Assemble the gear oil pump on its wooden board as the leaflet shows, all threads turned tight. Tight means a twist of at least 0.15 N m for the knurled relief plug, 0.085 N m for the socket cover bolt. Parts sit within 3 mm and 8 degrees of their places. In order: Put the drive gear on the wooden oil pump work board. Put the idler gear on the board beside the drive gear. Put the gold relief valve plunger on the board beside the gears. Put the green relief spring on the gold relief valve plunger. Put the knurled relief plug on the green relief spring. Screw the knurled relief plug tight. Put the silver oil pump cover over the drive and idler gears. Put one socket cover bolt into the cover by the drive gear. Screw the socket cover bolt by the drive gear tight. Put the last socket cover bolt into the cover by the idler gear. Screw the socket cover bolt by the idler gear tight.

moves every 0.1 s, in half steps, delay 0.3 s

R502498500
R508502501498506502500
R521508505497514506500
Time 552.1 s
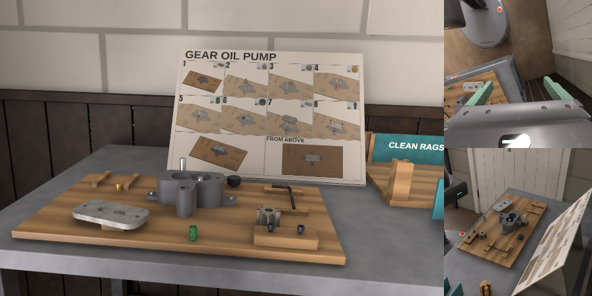C516 R393514369500600500406500534110e431408298

R540514515496526515500
R560518524493542521500
R577520532490558528500
R592522540491570534500
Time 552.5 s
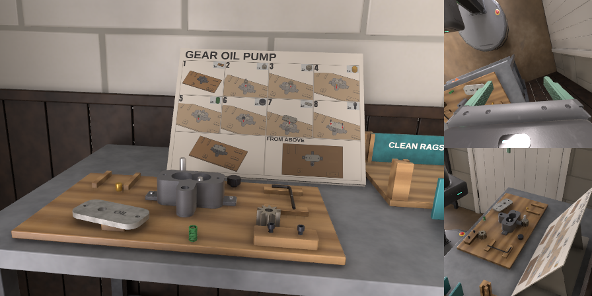C516 R398516371494600498410496544110e433408299

R601522545492576533500
R601518547494578533460
R601518547494578533460
R605518546496578531460
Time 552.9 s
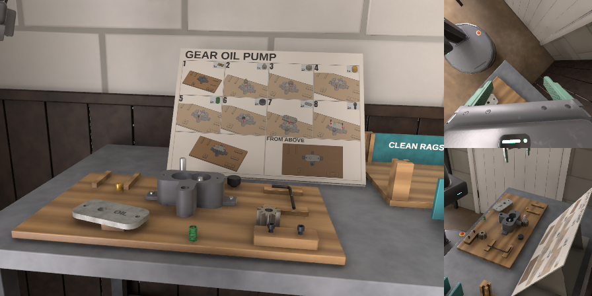C516 R417520379470595500446483582110e442409305

R607520546498578529500
R607522546498580529460
R611524545498580527460
R613530545500580526465
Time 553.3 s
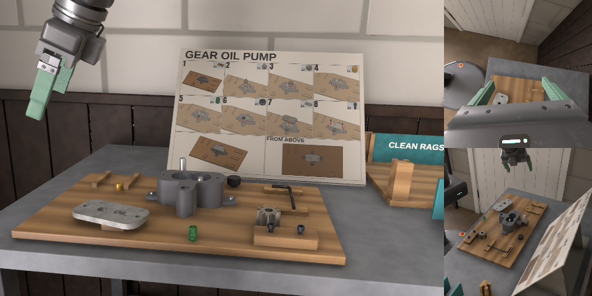C516 R440525390453586521507480598081e453410311

R611534541501578524500
R606536534501574522500
R593536528500564518500
R575532520500550516500
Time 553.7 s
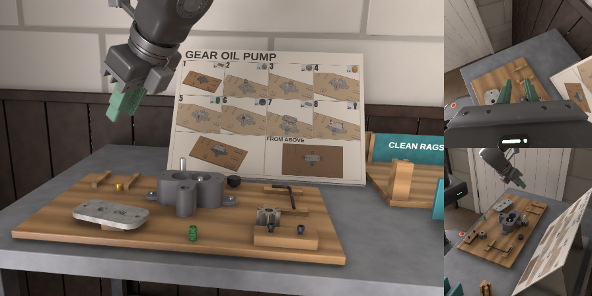C516 R464532400457577548565489575027e464414318

R555524515501536510500
R535516507501526506500
R518508501501514504500
R506504499
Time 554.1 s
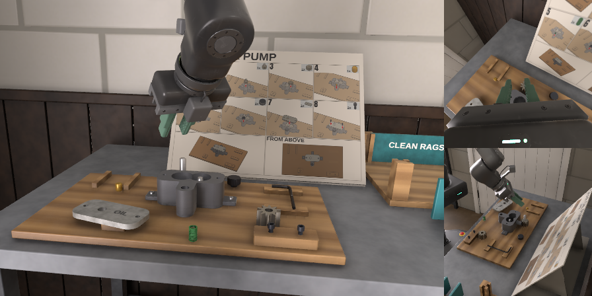C516 R482539406470572563590499544027e473418323

R500500500
hold
hold
hold
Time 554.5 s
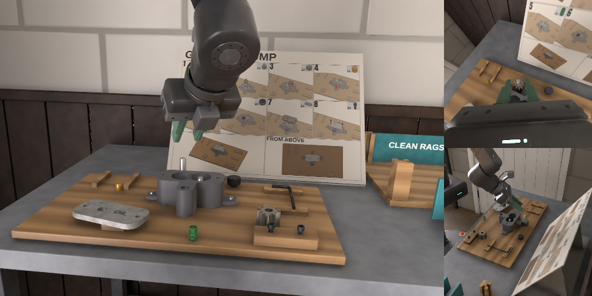C516 R484540406473571565593501538027e474419324

hold
R497496496
hold
R498498498
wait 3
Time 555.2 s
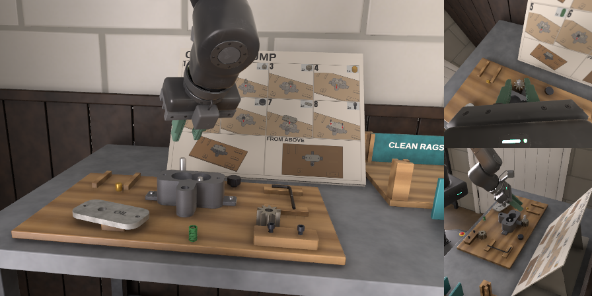C516 R484540406473571565592500538027e474418324

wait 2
R495512509500496500500
R490528517500490500500
R489542522500488500500
R491548519500488500500
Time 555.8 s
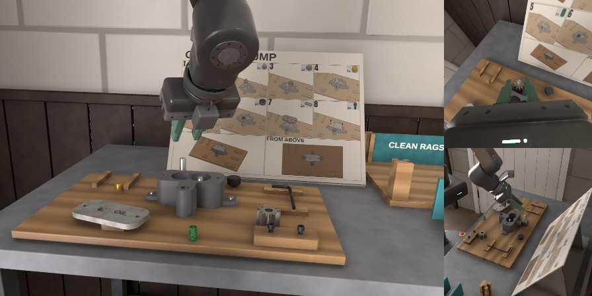C516 R484541407472572564592500539027e474419325

R494546513
R497538506502496500500
R498524500
R500514498500500500473
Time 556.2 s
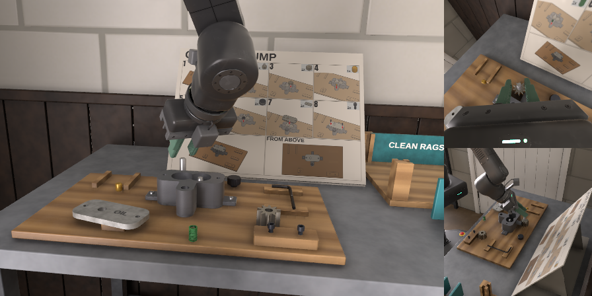C516 R482550411467572562589501546027e477425333

R500506498
hold
hold
hold
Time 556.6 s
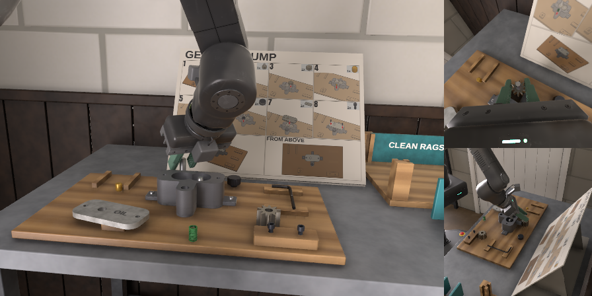C516 R482555412467571562588500547027e479429338

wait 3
R494496503
R491488507
R495472505
R498452500
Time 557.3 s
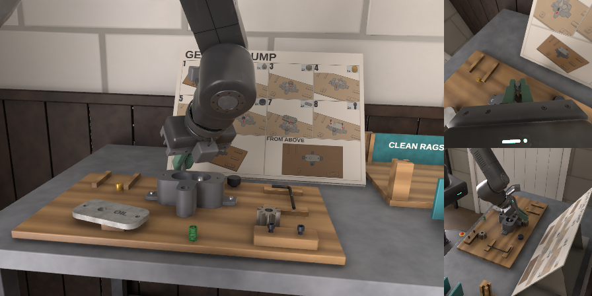C516 R482555412467571562588500547011e479429338

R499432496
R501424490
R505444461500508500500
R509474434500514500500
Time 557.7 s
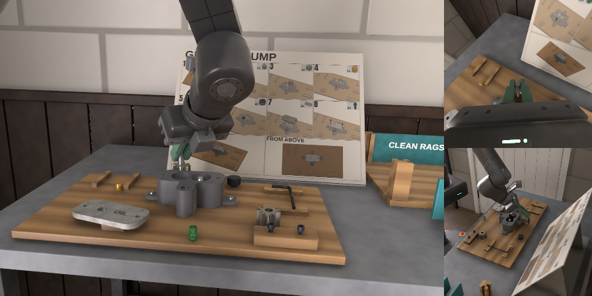C516 R481548413467572562588500547011e475424332

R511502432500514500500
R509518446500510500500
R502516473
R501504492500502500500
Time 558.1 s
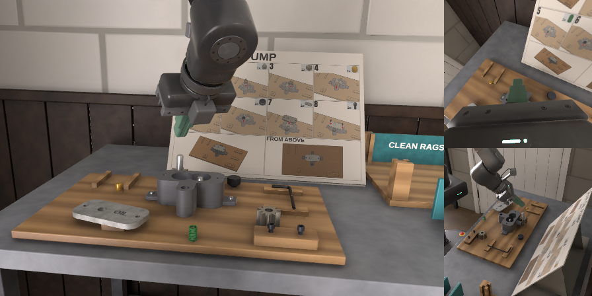C516 R482538403471571564591500541000e473417321

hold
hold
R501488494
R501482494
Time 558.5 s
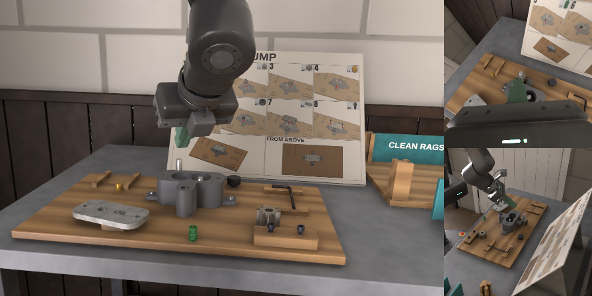C516 R483541398474571565593500537000e474417320

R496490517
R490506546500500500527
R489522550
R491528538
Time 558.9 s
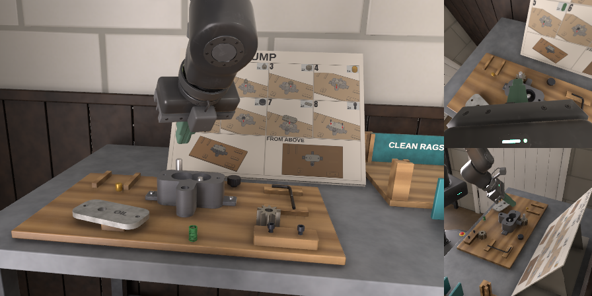C516 R483539399474571565593500537000e473416319

R495524519
R497518506
hold
hold
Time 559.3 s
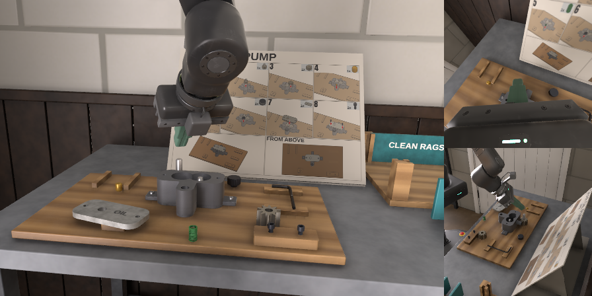C516 R481544408474572564593500538012e474421328

hold
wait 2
R497516505
R495532511
R495538511
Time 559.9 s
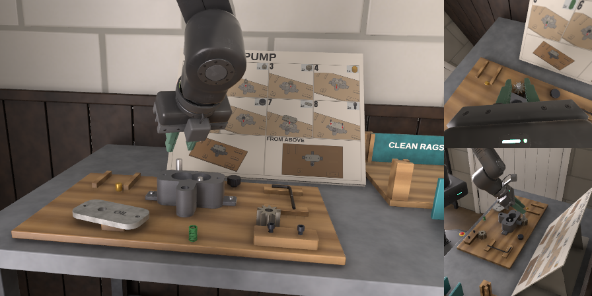C516 R481545408474572565593500537027e474421328

R497534505
R498526500
R498516498500500498473
R498506498
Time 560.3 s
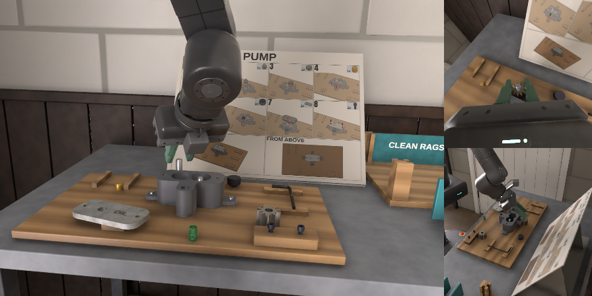C516 R480553410474572565593500537027e476426335

R500502498500500500500
hold
hold
hold
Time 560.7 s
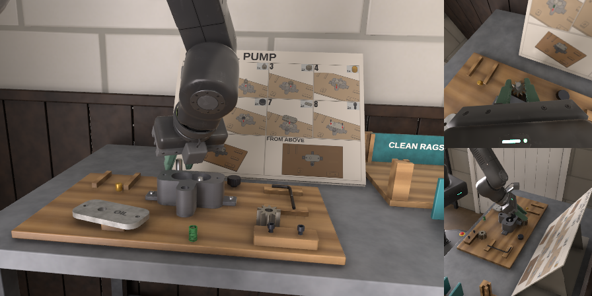C516 R480555410474572565593500537011e477428336

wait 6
R500486498
R500466498
R500438498
R501418492
R505428465500496500500
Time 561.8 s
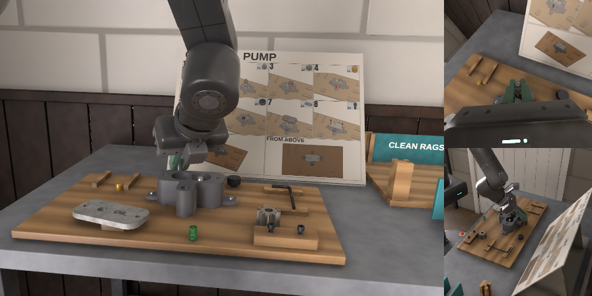C516 R481554410474572564593500537011e476426334

R512456438500492500500
R514492440500492500500
R508518458500494500500
R503528479
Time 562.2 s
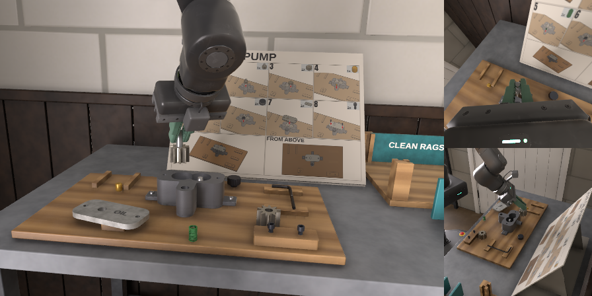C516 R481539405473572564592500539011e472417322

R501520492
R497510496
hold
hold
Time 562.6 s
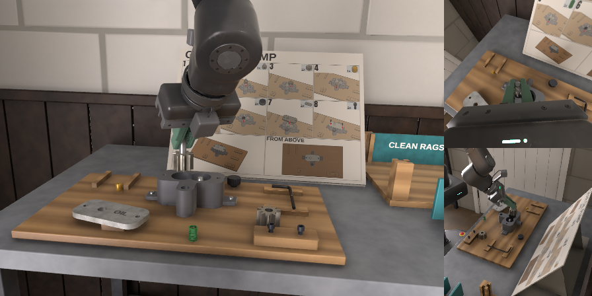C516 R483543398471572563590500543011e475418322

hold
hold
R500498498
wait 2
R500500498
R498504498
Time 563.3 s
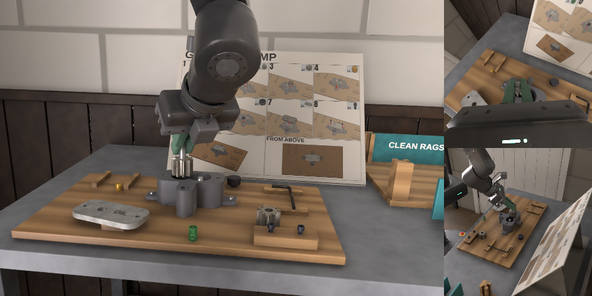C516 R483544398471572563590500543011e476418323

R498504498
R500502498
R500502498
hold
hold
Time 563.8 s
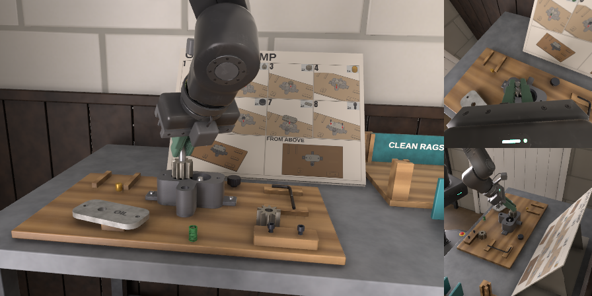C516 R483545398471572563590500543011e476419323

R500498498
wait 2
R500504498
R500512498
R500518498
R500520498
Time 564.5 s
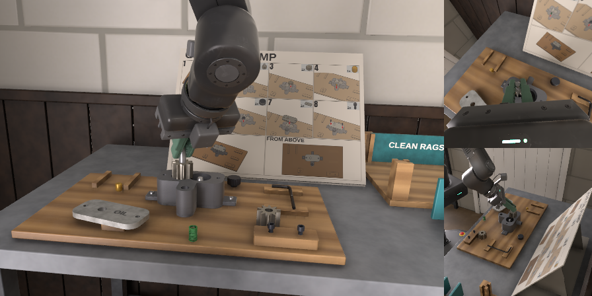C516 R483545398470572563590500543011e477419324

R500516498
R500510498
R500506498
R498504498500498500513
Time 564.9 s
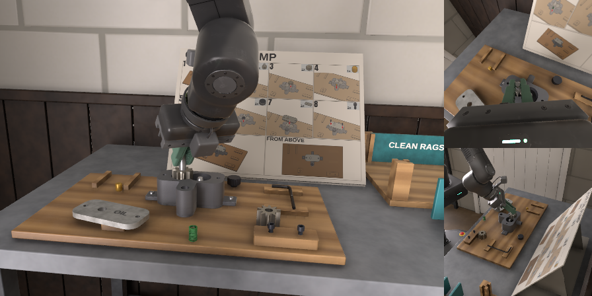C516 R483550398471572563590500543011e479422327

hold
hold
hold
hold
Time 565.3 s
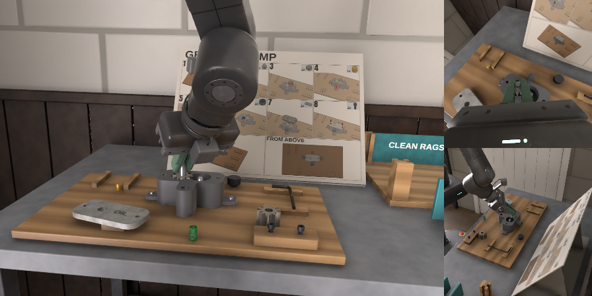C516 R483551398470572562590500543011e479423328

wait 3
R503486490
R511472480
R533462461
R555464446500498500527
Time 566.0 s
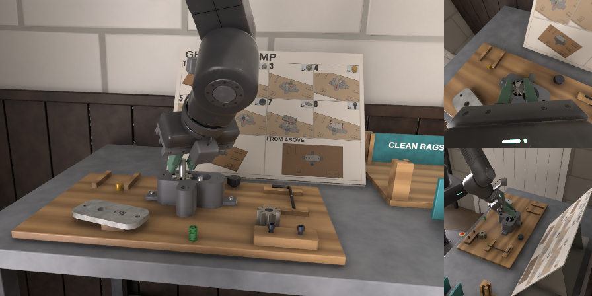C516 R483551398470572562590500543024e479422327

R576480435500496500500
R590500433498494500500
R592518439498494498500
R586528448498494498500
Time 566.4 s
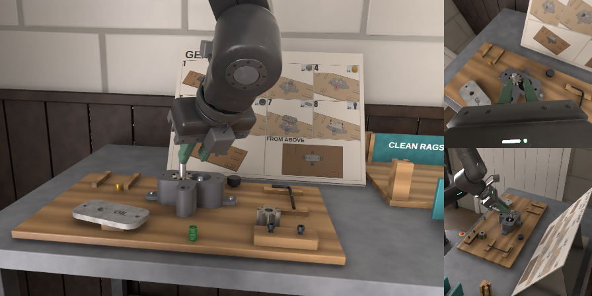C516 R492544388469572562590500544024e483418318

R567532458
R550532469500496498500
R531526479
R517518490
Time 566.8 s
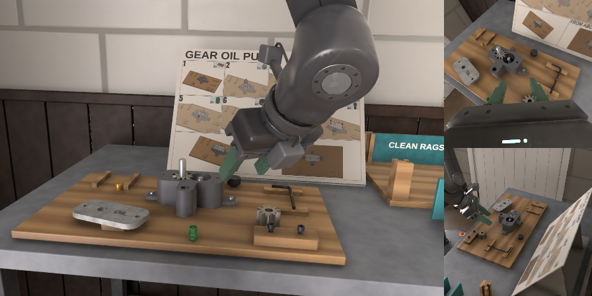C516 R512548376467573560588500548051e496422316

R503508495498500500500
R498502498
hold
hold
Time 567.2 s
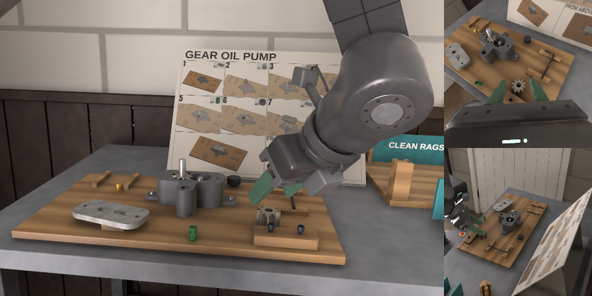C516 R518553372466573559587500549051e502426316

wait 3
R496498501
hold
R498498498
hold
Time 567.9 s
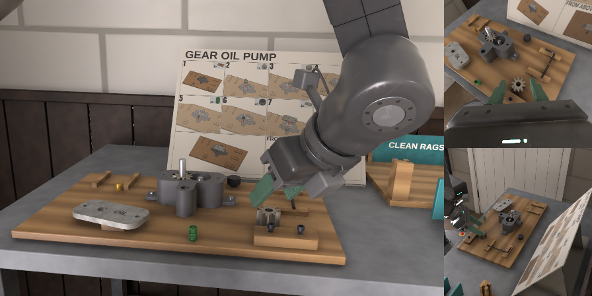C516 R518554372466573559587500550051e501426317

hold
R498502500500512500500
R497506505500524500500
R495508505500532500500
R497510506500538498500
R499512504500534498500
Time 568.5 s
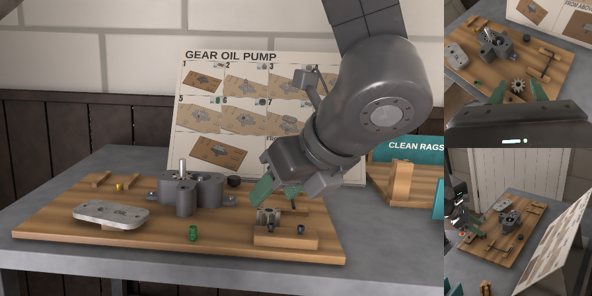C516 R518554372468573560589501546051e501426316

R498514502502526500500
R498514502502516500500
R498510500500508500460
R498504500500504500460
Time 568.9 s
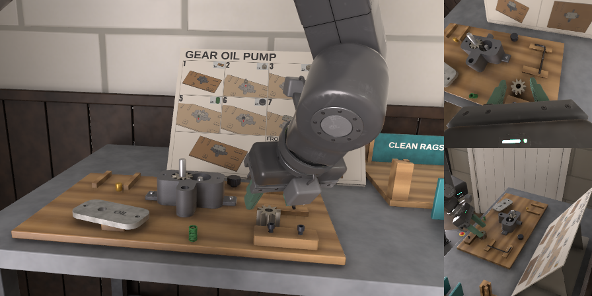C516 R518557374486574566598500520051e499425317

R498502498500502500460
R498500498
R498500498500500500490
R498500498500498500490
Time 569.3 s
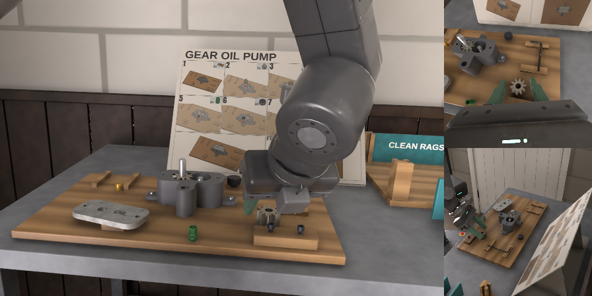C516 R518559374490573567599500514039e500426318

R498500498500498500490
hold
hold
hold
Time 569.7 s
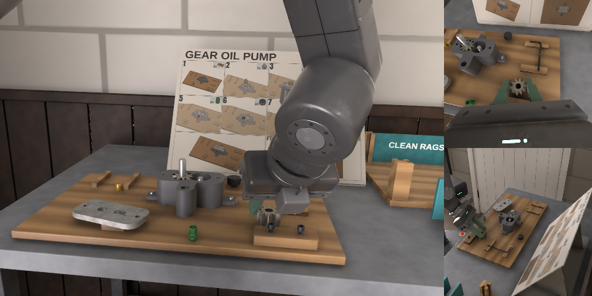C516 R518559374490573567599500515035e500426318

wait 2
R498486500
R492468503500498500500
R476448515500486500500
R456436532500470500500
R434440551500454500500
R418452564502442500500
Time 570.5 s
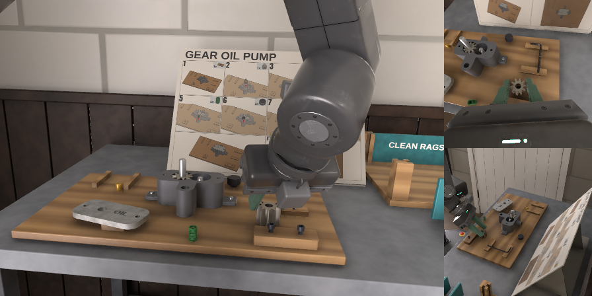C516 R517555375488573567599500517035e495422316

R418472564502442500500
R427488557500448500500
R442504544500460500500
R458514530502470500500
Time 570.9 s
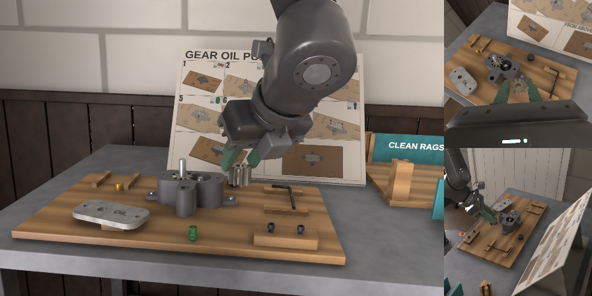C516 R502543387465573559586500551035e486420320

R478518515502484500500
R493516505
R498508500
R498502498500500500500
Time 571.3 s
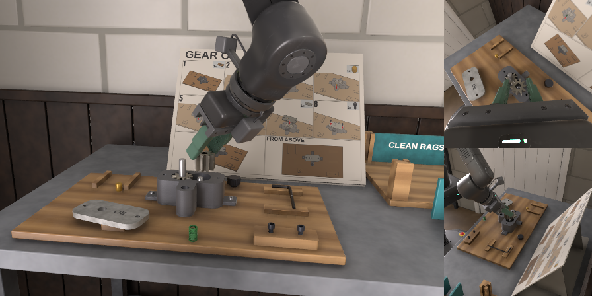C516 R490545396451574547569500573035e484424328

hold
hold
hold
hold
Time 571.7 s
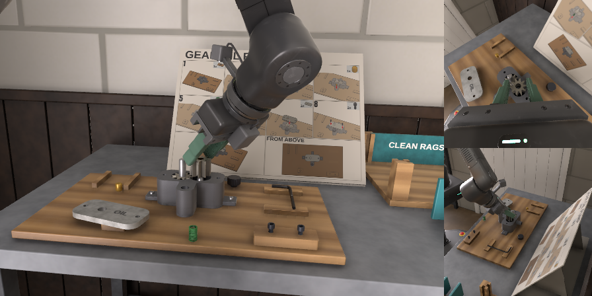C516 R490547396450574546568500573035e485425329

R500498498
R502498498
hold
hold
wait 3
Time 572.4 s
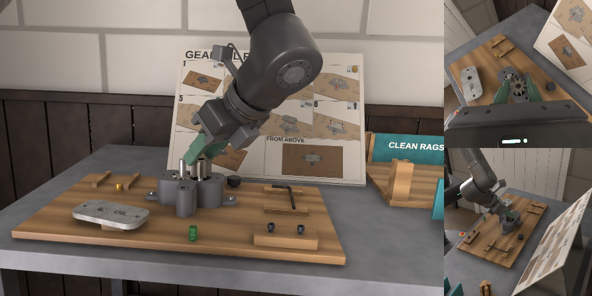C516 R490547396450574546568500573035e485425329

hold
R498502498
R497504496
R498504498
R500502498
R500502498
R500502498
R498502498
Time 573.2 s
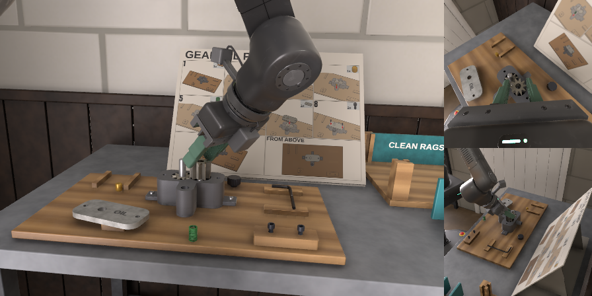C516 R490548396450574546568500573035e485426330

hold
hold
hold
R500504498
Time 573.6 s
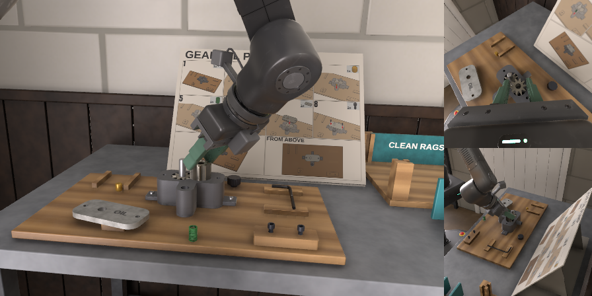C516 R490549396450573546568500573035e486426330

R500510498
R500514500
R500514500
R498510498
R498504498500500500510
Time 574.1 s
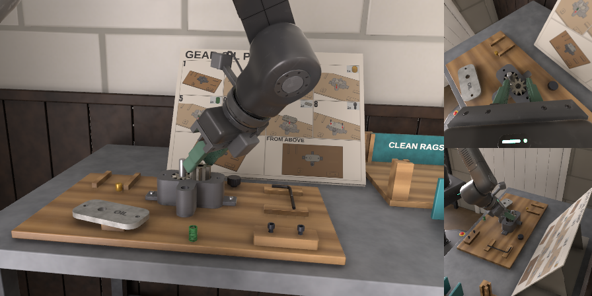C516 R490551396450573546568500573035e487427332

R498500498500500500507
hold
R500498498
hold
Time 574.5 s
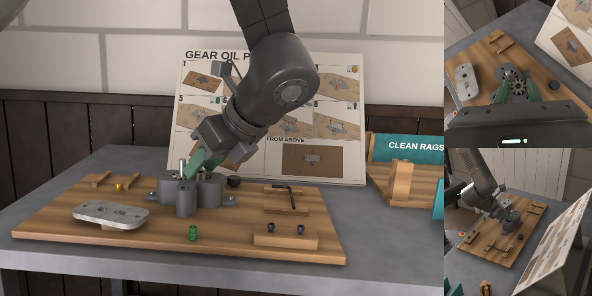C516 R490553396450573546568500573035e487428333

hold
hold
hold
R505484491500494500500
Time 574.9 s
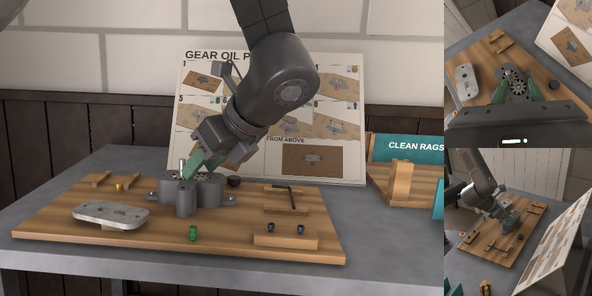C516 R490553396450573546568500573042e487428332

R508468487500486500500
R502464488500462500500
R493468493500438500485
R486478498497426490500
R480484499493424477500
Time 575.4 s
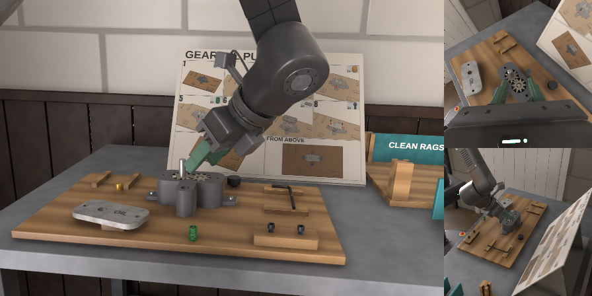C516 R491547394444573539557500582042e487427331

R478488499493430461500
R480492501499436448500
R482492502506440443500
R482494502512442442500
